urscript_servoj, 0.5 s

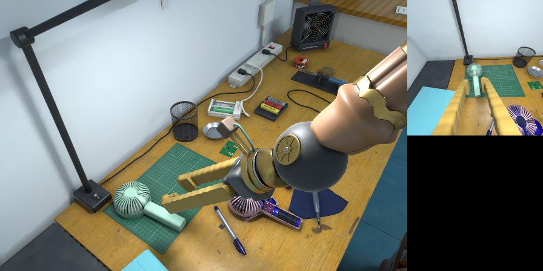R joints -38 24 121 76 -21 -53, 785 448 908, 70 9 -71, 13 -99 0, 38. Camera 491 739 1461, 45 -57 -69, -80 -61 -2
servoj([-0.6563, 0.4179, 2.1069, 1.3310, -0.3696, -0.9278])
rq_move(186)

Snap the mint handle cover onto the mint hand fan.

servoj([-0.6576, 0.4124, 2.1075, 1.3550, -0.3676, -0.9521])
rq_move(145)
